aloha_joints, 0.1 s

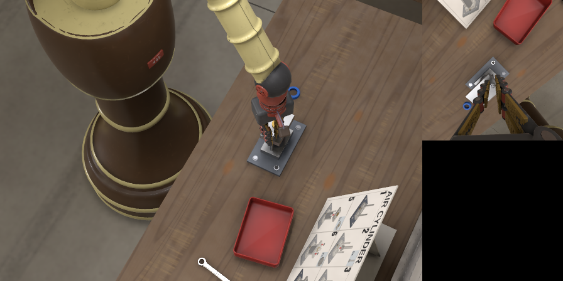R joints -1 27 37 85 0 31 -149, 607 15 141, 0 0 -100, -49 -87 0, 14. Torso joints 412. Camera 1104 -602 1767, -34 28 -90, 75 66 -8
[-0.024, 0.473, 0.643, 1.479, 0.001, 0.544, -2.606, 0.10, 0.412]

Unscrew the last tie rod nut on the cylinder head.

[-0.028, 0.476, 0.643, 1.476, -0.002, 0.545, -2.869, 0.22, 0.412]
